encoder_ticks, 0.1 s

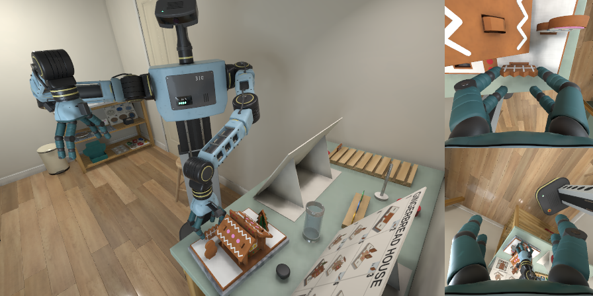R joints 109 82 -85 115 103 -110 -114, 383 -361 362, 0 0 -100, -86 50 0, 112, tips 19 -66 131, 19 66 131, -19 66 131, -19 -66 131. L joints 74 -9 -102 43 -95 72 -13, 520 -54 57, 1 1 -100, 38 -93 -1, 52, tips 19 34 132, 19 -34 131, -19 -28 130, -19 27 131. Torso joints 813. Base. Camera 1040 -96 606, -87 19 -45, 25 96 -8
3288,2977,1075,3360,3218,799,753,112,19,-66,131,19,66,131,-19,66,131,-19,-66,131,2891,1941,889,2535,963,2870,1900,52,19,34,132,19,-34,131,-19,-28,130,-19,27,131,813,0,0,2048

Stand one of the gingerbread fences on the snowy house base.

3288,2977,1075,3360,3218,799,753,112,19,-66,131,19,66,131,-19,66,131,-19,-66,131,2887,1938,888,2528,962,2867,1897,37,19,30,131,19,-29,130,-19,-29,130,-19,29,130,813,0,0,2048
